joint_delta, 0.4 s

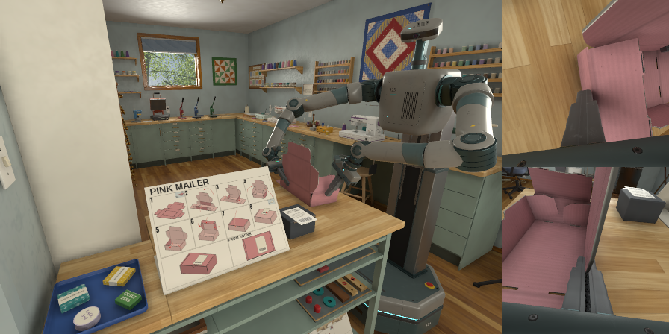R joints 76 44 -132 67 -163 -56 43, 616 -231 49, 6 91 -40, 100 -7 -1, 3. L joints 64 33 -90 109 -121 55 79, 557 6 69, 17 -46 -87, -7 -89 45, 0. Torso joints 818. Base. Camera 1344 823 544, -41 -86 -30, -90 44 -1

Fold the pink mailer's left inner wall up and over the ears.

R507500495508496515502498 L585409455500504691575500 B500500500
